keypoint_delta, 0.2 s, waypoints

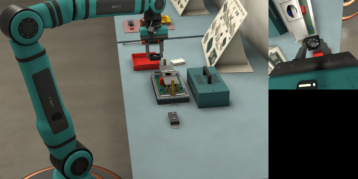R 51 663 1704, 1 100 -1, -100 0 -7, 45. Base. Camera 782, -2 43 90, 100 5 0

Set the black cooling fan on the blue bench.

R475511548489501502509500504 B500500500
